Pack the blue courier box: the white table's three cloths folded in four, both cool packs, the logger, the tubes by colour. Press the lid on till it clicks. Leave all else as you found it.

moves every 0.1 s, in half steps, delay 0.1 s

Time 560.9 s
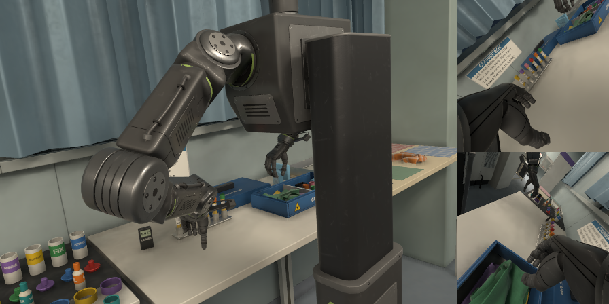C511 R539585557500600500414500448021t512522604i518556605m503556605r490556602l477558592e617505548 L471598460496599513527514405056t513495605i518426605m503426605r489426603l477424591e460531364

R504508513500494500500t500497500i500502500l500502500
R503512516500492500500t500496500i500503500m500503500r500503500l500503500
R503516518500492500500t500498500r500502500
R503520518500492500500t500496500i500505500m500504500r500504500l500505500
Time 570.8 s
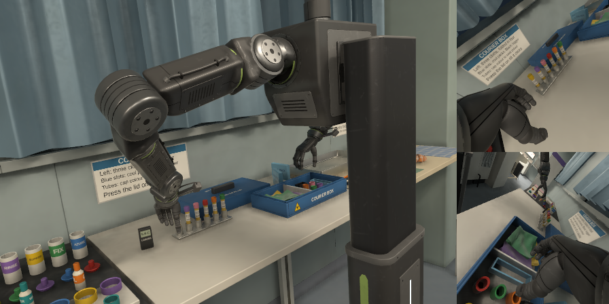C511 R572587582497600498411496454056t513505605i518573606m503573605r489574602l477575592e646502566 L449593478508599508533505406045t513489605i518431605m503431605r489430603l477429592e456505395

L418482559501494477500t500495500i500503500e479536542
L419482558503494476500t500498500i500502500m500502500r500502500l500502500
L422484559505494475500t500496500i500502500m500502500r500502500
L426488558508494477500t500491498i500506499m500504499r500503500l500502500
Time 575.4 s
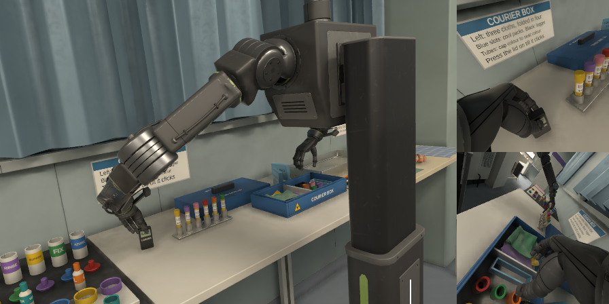C511 R572587582497600498411496454056t513505605i518573606m503573605r489574602l477575592e646502566 L422604499534593515540500409014t513475605i518448606m503448605r489449602l477447592e455531418

L499500498t500492498i500504499m500500499r500504500l500504500
Lt501485495i499507498m500501499
Lt501481493i499509496m500503498
hold
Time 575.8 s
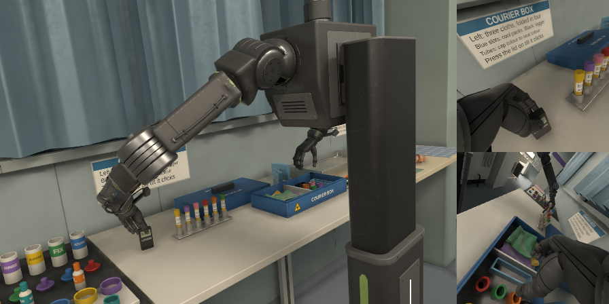C511 R572587582497600498411496454056t513505605i518573606m503573605r489574602l477575592e646502566 L422604499534593515540500408012t513473604i518449606m503449605r489451602l477452592e455531418

Li500511496m500505498r501503499l500501500
Li500512496
hold
Lt500483494
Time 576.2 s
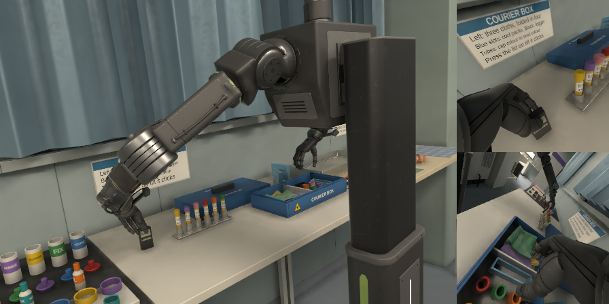C511 R572587582497600498411496454056t513505605i518573606m503573605r489574602l477575592e646502566 L422604499534593515540500408011t514473604i518449605m503449605r490451602l477453592e455531418

hold
hold
L501488498
L503478497
L503458497502498499500
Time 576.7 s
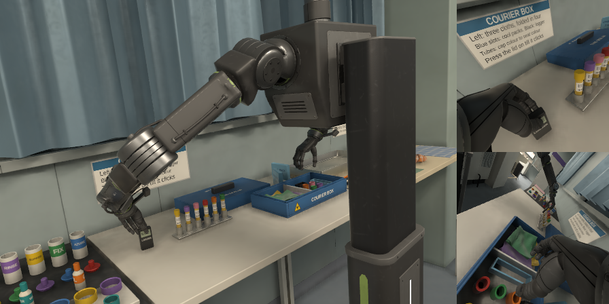C511 R572587582497600498411496454056t513505605i518573606m503573605r489574602l477575592e646502566 L422603499534593515540500408011t514473604i518449605m503450605r490451602l477453592e454530417

L505442496
L512430492502496499500
L519424486500496500500e487438456
L531422478500494500500m501503499
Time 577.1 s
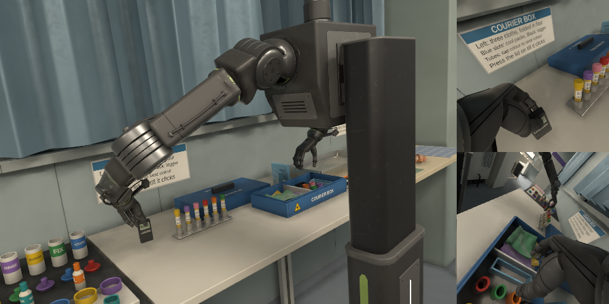C511 R572587582497600498411496454056t513505605i518573606m503573605r489574602l477575592e646502566 L423595499534593516542500409011t514473604i518449605m503450605r490451602l477453592e453524412

L540424473500494500500
L546430471500492500500
L552438472500492500500
L559444474501492498500
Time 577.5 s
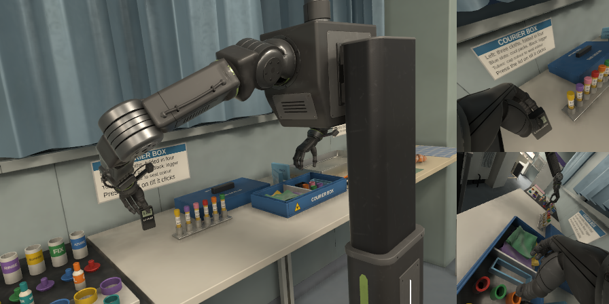C511 R572587582497600498411496454056t513505605i518573606m503573605r489574602l477575592e646502566 L428583495533593517545500411011t514473604i518449605m504449605r490451603l477453592e452512404

L564450476501492498500t499483494i499511497r500504498
L568456477501492498500
L569462479500492500500
L564472483500494500500
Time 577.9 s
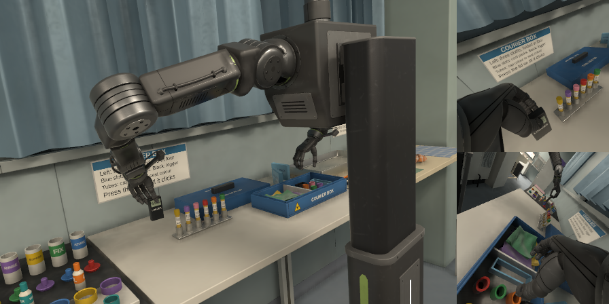C511 R572587582497600498411496454056t513505605i518573606m503573605r489574602l477575592e646502566 L438576491532593519549500413011t513473604i518449606m504449605r490451602l477453592e453501398

L551480489
L533488492501496498500
L518494497501498498500
hold
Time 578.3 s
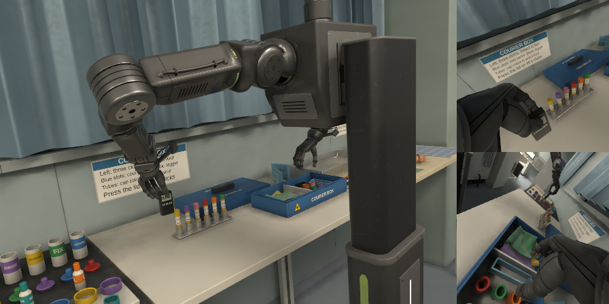C511 R572587582497600498411496454056t513505605i518573606m503573605r489574602l477575592e646502566 L445573490532593519552500414011t513473604i518449606m504449605r489451602l477453592e453497396

hold
hold
B500499500
B500492500
B500479500
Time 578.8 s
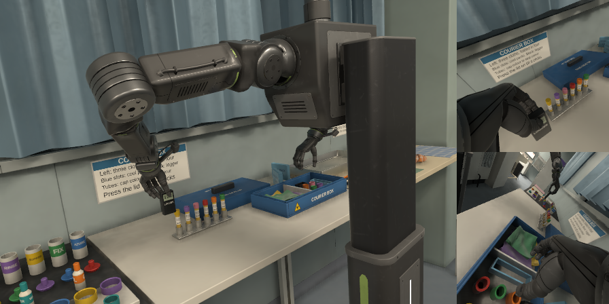C511 R572587582497600498411496454056t513505605i518573606m503573605r489574602l477575592e647502567 L446573490532593520552500414011t513473604i518449606m504449605r489451602l477453592e454497397

B500465500
B500454500
B500447500
B500444500
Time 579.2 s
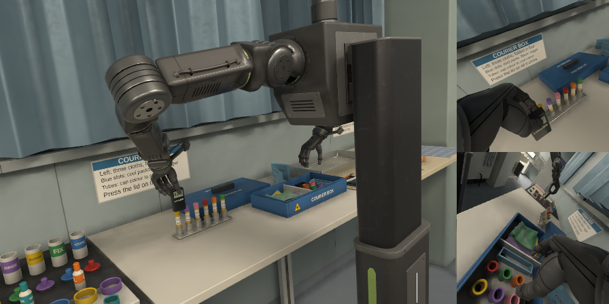C511 R583587592497600498411496454056t513505605i518573606m503573605r489574602l477575592e660502579 L457573500532593520552500414011t513473604i518449606m504449605r489451602l477453592e468497409

B500447500
B500455500
B500467500
B500481500
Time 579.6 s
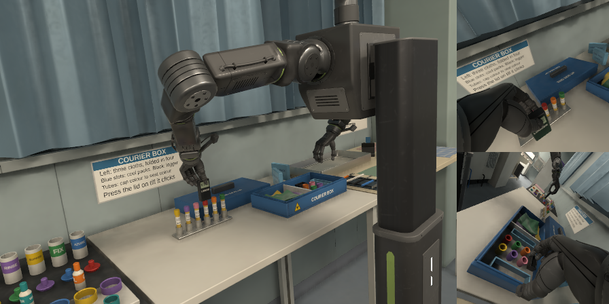C511 R600587607496600498411496454056t513505605i518573606m503573605r489574602l477575592e675502591 L474572515532593519552500414011t513473604i518449606m504449605r489451602l477453592e482497421

hold
hold
hold
hold
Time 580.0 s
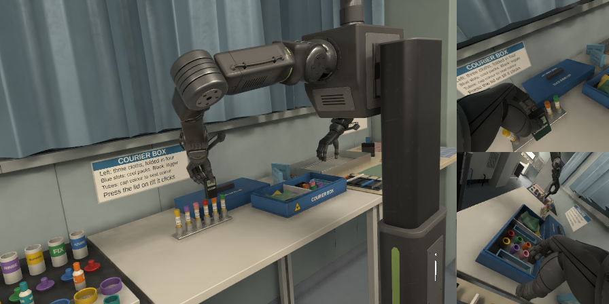C511 R601587608497600498411496454056t513505605i518573606m503573605r489574602l477575592e676502592 L475573515532593520552500414011t513473604i518449606m504449605r489451602l477453592e483497422

hold
hold
hold
hold
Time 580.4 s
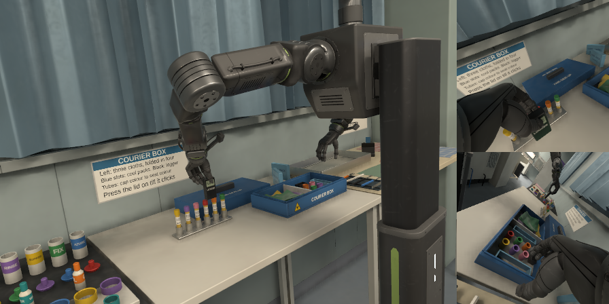C511 R602587608497600498411496454056t513505605i518573606m503573605r489574602l477575592e676502592 L476573516532593520552500414011t513473604i518449606m504449605r489451602l477453592e483497422

Lt498483494i500512495
hold
hold
Li499510497m499502500
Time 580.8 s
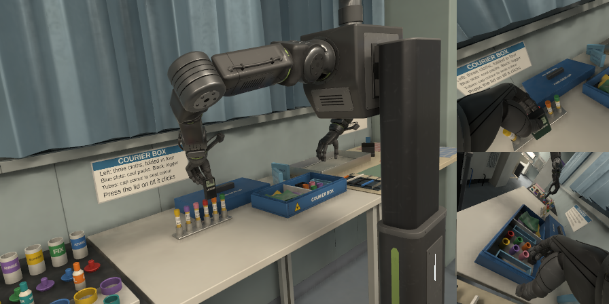C511 R602587608497600498411496454056t513505605i518573606m503573605r489574602l477575592e676502592 L476573516532593520552500414011t512473604i519450605m504449605r489451602l477453592e483497422

hold
hold
L501500498
R501498498e502504499 L501508498e500510500
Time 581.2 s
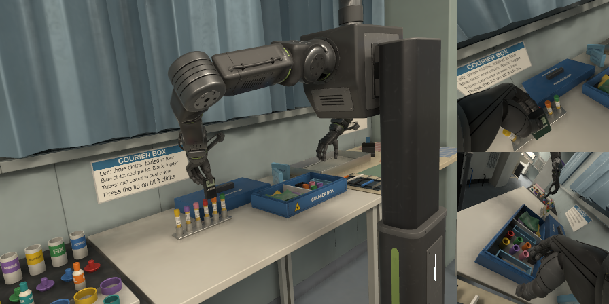C511 R602587608497600498411496454056t513505605i518573606m503573605r489574602l477575592e676502592 L476573516532593520552500414011t512473604i519449606m503449606r489451602l477453592e483497422

Re504508499 L501518498e500520500
Re508512498 L502528499e500532500
R502496499e509516495 L502536499e500540500
Re511520495 L502542499e500546500
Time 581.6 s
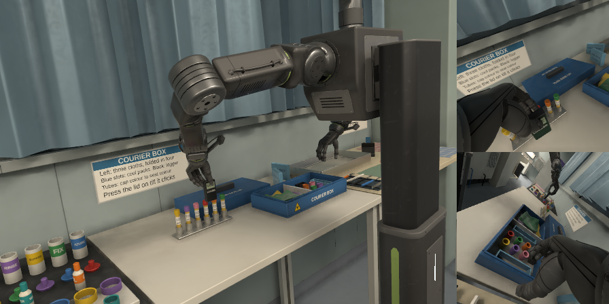C511 R602587608497600498411496454056t513505605i518573606m503573605r489574602l477575592e677504592 L476576516532593520552500414011t512473604i519449606m503449606r489451602l477453592e484501422

Re511522495 L501546498e500548500
R501500498e509522495 L501544498e500546500
Re507520496 L501538498e500538500
R501502498 L501528498e500528500
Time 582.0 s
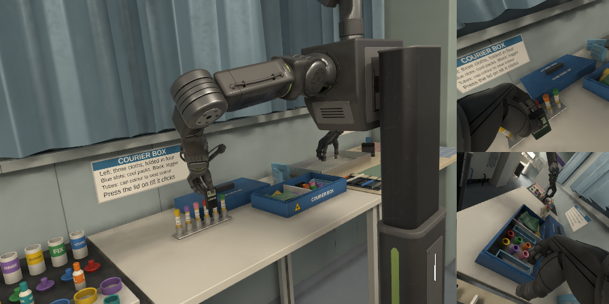C511 R602586608497600499411496454056t513505605i518573606m503573605r489574602l477575592e679507591 L476583516532593520552500414011t512473604i519449606m503449606r489451602l477453592e484508422

hold
hold
hold
Lt500482494i499511496m501503499
